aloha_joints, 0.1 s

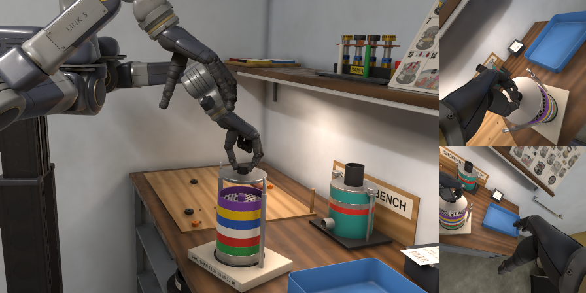R joints 103 97 -45 102 104 -94 7, 340 -432 474, 0 0 -100, 100 0 0, 96, tips 15 -12 123, 21 106 124, 4 106 125, -13 107 122, -28 104 102. L joints -13 94 -91 78 57 -86 85, 467 -167 277, 0 0 -100, -99 11 0, 19, tips 14 -31 123, 24 -66 125, 5 -64 125, -10 -43 56, -22 -42 51. Torso joints 668. Base. Camera 307 -1238 589, 9 97 -24, 100 -9 2
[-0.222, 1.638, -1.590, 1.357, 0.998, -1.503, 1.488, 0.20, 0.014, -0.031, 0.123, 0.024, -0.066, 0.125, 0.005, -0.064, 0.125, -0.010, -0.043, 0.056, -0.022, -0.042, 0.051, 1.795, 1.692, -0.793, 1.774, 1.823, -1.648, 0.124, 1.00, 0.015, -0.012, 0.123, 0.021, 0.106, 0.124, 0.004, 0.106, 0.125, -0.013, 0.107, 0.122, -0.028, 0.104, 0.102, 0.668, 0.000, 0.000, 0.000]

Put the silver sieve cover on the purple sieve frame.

[-0.235, 1.609, -1.628, 1.352, 0.970, -1.475, 1.528, 0.04, 0.017, -0.055, 0.114, 0.022, -0.052, 0.121, 0.005, -0.053, 0.120, -0.010, -0.043, 0.056, -0.022, -0.042, 0.051, 1.796, 1.692, -0.792, 1.774, 1.825, -1.649, 0.124, 1.00, 0.015, -0.012, 0.123, 0.021, 0.106, 0.124, 0.004, 0.106, 0.125, -0.013, 0.107, 0.122, -0.028, 0.104, 0.102, 0.667, 0.000, 0.000, 0.000]
